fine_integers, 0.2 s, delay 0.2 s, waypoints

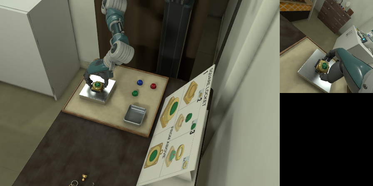R 544 -126 57, 0 -2 -100, 23 -97 2, 50, tips 15 14 124, 24 79 125, 7 79 125, -10 40 66, -21 39 60. Base. Camera 1157 337 901, -59 -25 -77, -44 90 4
54360,-12578,5722,31061,3560,-3,4987,1489,1450,12427,2399,7930,12540,664,7943,12495,-969,4027,6576,-2120,3921,5951,0,0,0

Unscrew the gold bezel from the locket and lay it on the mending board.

54356,-12548,5659,31061,3592,-19,3800,1494,2078,12431,2399,7227,12543,664,7443,12495,-972,4018,6575,-2064,3861,5894,-41,4,-3
